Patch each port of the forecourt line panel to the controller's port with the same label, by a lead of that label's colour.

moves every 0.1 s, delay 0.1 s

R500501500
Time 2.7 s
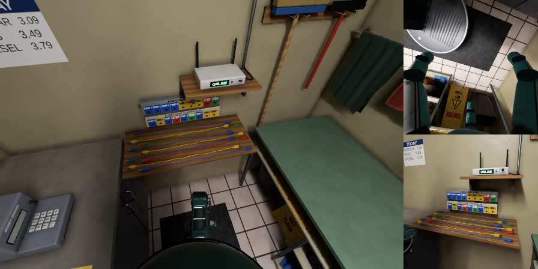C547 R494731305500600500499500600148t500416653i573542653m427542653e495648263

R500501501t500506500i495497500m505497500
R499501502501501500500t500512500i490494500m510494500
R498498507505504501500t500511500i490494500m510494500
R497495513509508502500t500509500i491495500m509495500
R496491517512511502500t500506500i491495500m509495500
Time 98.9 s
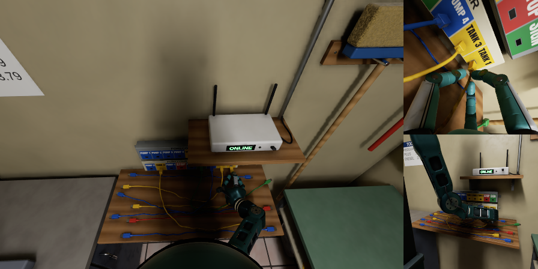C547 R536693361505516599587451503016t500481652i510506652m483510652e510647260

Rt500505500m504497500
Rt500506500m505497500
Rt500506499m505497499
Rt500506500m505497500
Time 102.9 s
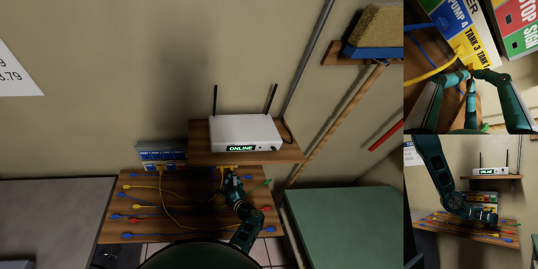C547 R536693362505509599587450500015t500484652i514508652m487507652e511646261

R500501489t500499500i501501501m498501501
R501499490499501500500t500498500i503502500m497502500
R502496492499503500500i502501500
R504492492496507501500
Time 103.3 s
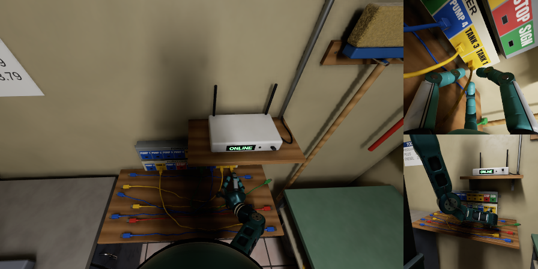C547 R536692358506510599587450500027t500478653i519511653m481511653e509647258

R507488491493511501500
R510488493491515501500
R511490497491517502500
R512492499491517503500
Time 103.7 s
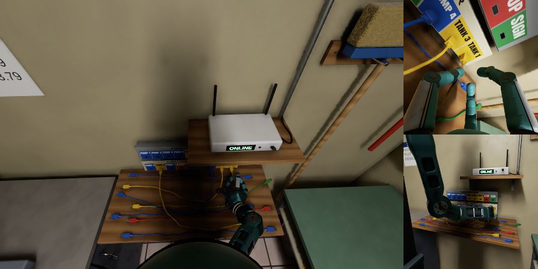C547 R540688355522520596586451491030t500477653i520512653m480512652e502649251

R514493501491517503500
R515494502491517504500
R516494502491517505500
R517494501491517505500
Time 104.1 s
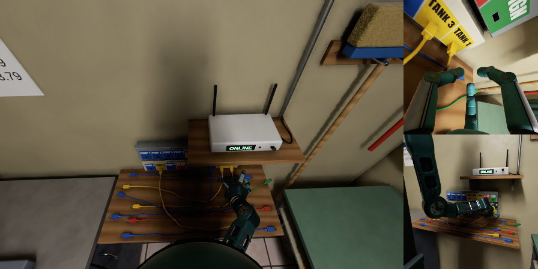C547 R546685355542533584585453476030t500477653i520512653m480512652e499650248

R518495501490517506500
R520497501491516506500
R522500500491516507500
R523504499492517508500
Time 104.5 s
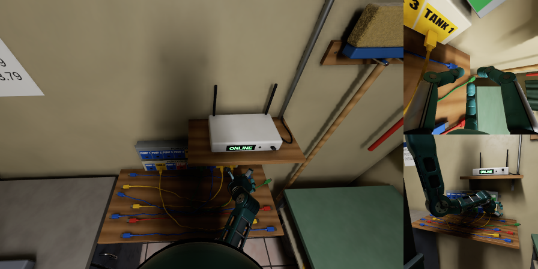C547 R554683354556547568582456463030t500477653i520512653m480512652e501649252

R524507498492517508500
R525512498493517508500
R526517499494517508500
R526523500494516508500
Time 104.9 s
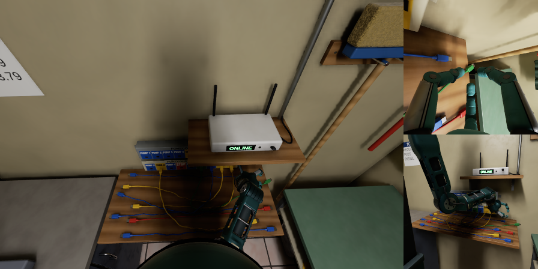C547 R564686353564560548576460448030t500477653i520512653m480512652e505648259

R525525501495514507500
R519521502497509505500
R511514502499505503500
R505507501
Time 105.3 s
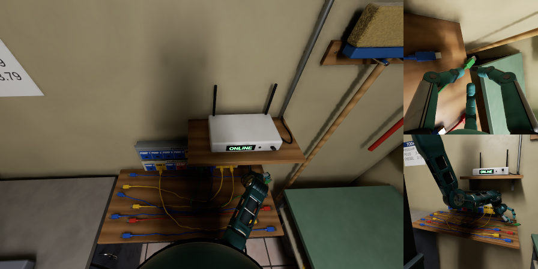C547 R573695353565568533569463438030t500477653i520512653m480512652e511645267

hold
hold
hold
R501502501
R504503503500501499500
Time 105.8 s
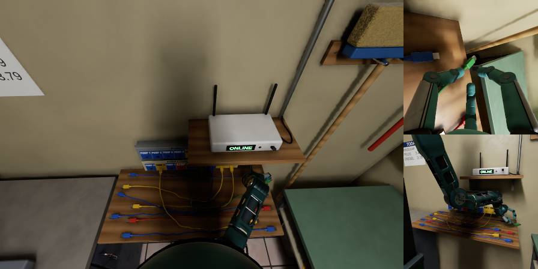C547 R574696353565568532569464437030t500477653i520512653m480512652e512644269

R510505508500502498500
R515509513500502498500
R517511514499502498500
R515512512
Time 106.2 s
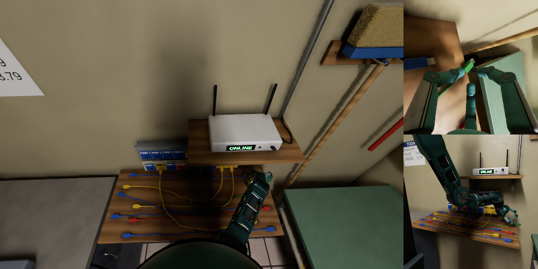C547 R578698356567567531567462436030t500477653i520512653m480512652e515642273

R510512507500501499500
R505512502
R501509500
R500505501t500503500i497498500m502499500
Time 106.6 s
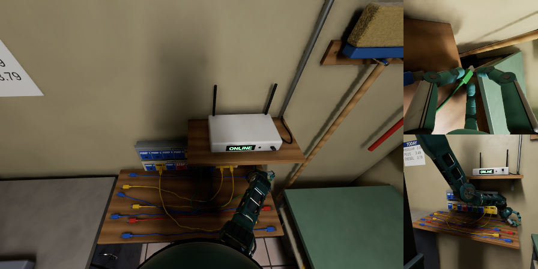C547 R582702359569566529565461435030t500477653i520512653m480512652e519639278

R500503501t500505500i495497500m504498500
R501504500t500505500m504498500
R501504500t500505500i495497500m504498500
Rt500504500i495497499m504498500
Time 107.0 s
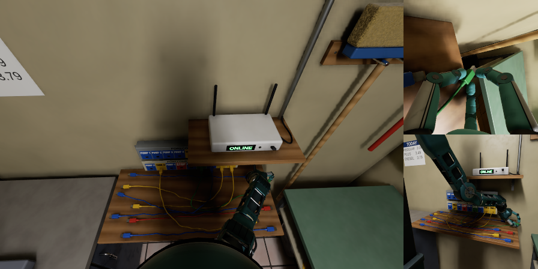C547 R582703359569566529565461435022t500482652i516509653m482510652e519638279

Rt500499500i495497499m501500500
Ri495497500
hold
Ri496498500
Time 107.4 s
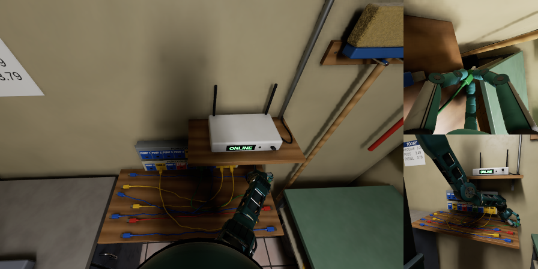C547 R583704359569566530565461435015t500483652i511506652m483510653e519638279

Ri495497500
Ri495497500
Rt500502499i496498497m505497498
Rt500506498i492496494m510494495
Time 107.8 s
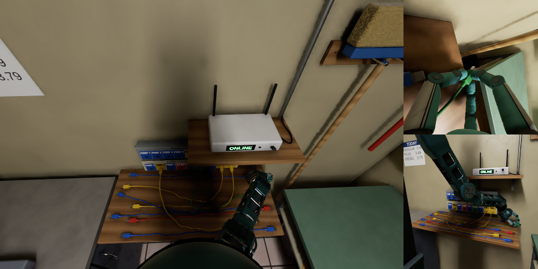C547 R583704359569566529565461435013t500483652i507504654m483510653e519638279

Rt500509496i490494492m513492493
Rm511493494
R500501500i492495494
R500498500i493496495m510493494
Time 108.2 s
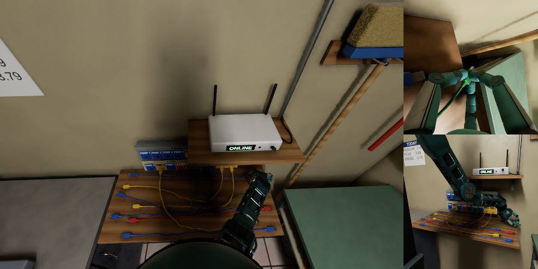C547 R583704359569566530565461435008t500484651i504503651m486508652e519638279

R500493501i494496496m510493494
R500488501t500507497i497498499m508494496
R500486501t500506497i499499500m506495496
R500486500i500499500m506494497
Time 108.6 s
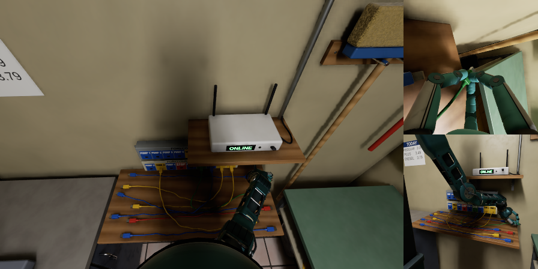C547 R582701359569566529565461435007t500484652i503502650m486508652e519639278

R501488500i499499499m506494496
R501492500m506493496
Ri499499500m506493496
R500500501i500499500m506493496
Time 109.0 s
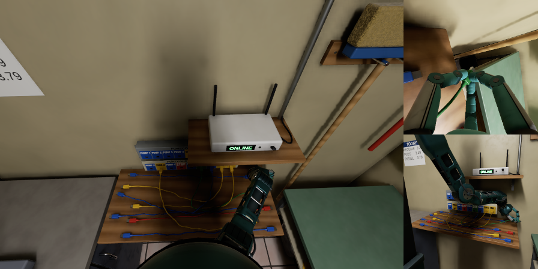C547 R582696359569566529565461435008t500484652i504502650m486508652e518639277

Ri500499500m506493496
Ri500499500m506493496
R500500500t500508496i498498499m508491495
R499499500500499500500t500512494i493494496m513488492
R497497499500497499500t499513494i492494495m514487491
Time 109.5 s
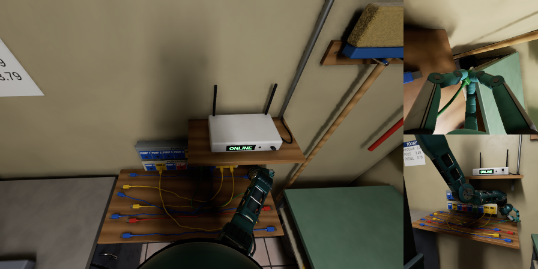C547 R582695359569566529565461435008t500484651i504502650m486508652e518639277

R491492497501492498500t499513493i493494495m514487491
R485487496502488497500i493494495m513487491
R480485495502484497500t499513493i494494495m513487491
R478485496503483497500t499513493i494494495m513487490
